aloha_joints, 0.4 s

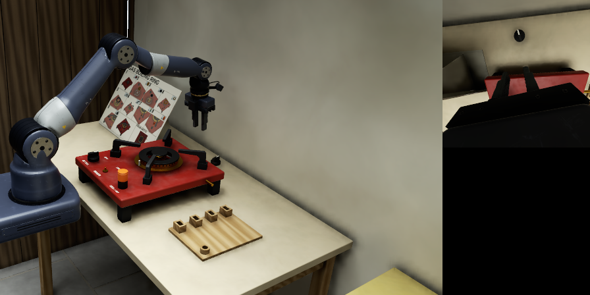R joints -1 53 47 2 72 -10, 686 22 176, 12 3 -99, 19 -98 -1, 32. Torso joints 529. Base. Camera -394 -1350 870, 60 69 -41, 78 -62 9
[-0.024, 0.924, 0.828, 0.031, 1.265, -0.177, 0.29, 0.529, 0.000, 0.000, 0.000]

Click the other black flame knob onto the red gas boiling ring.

[-0.001, 1.254, 0.416, 0.042, 1.308, -0.252, 0.29, 0.529, 0.000, 0.000, 0.000]
